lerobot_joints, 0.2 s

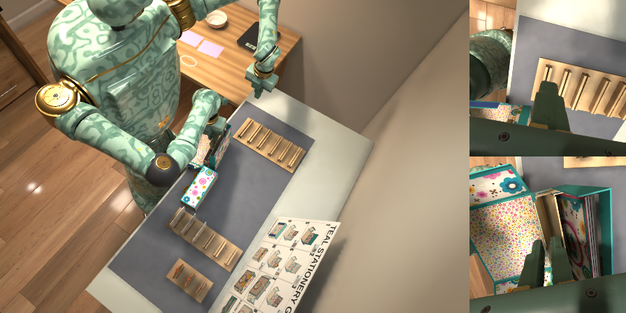R joints 87 1 -101 107 -141 101 157, 332 65 914, 11 2 -99, 98 18 12, 10. L joints 119 63 -119 125 120 -92 -4, 389 283 996, -1 0 -100, 100 0 -1, 0. Torso joints 342. Base. Camera 667 -402 1875, -20 41 -89, 83 55 7
{"right_j1.pos": 86.9, "right_j2.pos": 0.9, "right_j3.pos": -100.6, "right_j4.pos": 107.2, "right_j5.pos": -140.5, "right_j6.pos": 101.2, "right_j7.pos": 157.1, "right_grip.pos": 9, "left_j1.pos": 118.6, "left_j2.pos": 62.8, "left_j3.pos": -119.2, "left_j4.pos": 124.6, "left_j5.pos": 120.4, "left_j6.pos": -91.8, "left_j7.pos": -3.6, "left_grip.pos": 0, "t1.pos": 341.8, "forward.pos": 0.0, "left.pos": 0.0, "turn_left.pos": 0.0}

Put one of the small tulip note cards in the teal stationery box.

{"right_j1.pos": 88.1, "right_j2.pos": 0.9, "right_j3.pos": -99.6, "right_j4.pos": 108.2, "right_j5.pos": -139.6, "right_j6.pos": 102.3, "right_j7.pos": 157.2, "right_grip.pos": 14, "left_j1.pos": 118.6, "left_j2.pos": 62.8, "left_j3.pos": -119.2, "left_j4.pos": 124.6, "left_j5.pos": 120.4, "left_j6.pos": -91.8, "left_j7.pos": -3.6, "left_grip.pos": 0, "t1.pos": 341.8, "forward.pos": -0.1, "left.pos": -0.1, "turn_left.pos": 0.0}
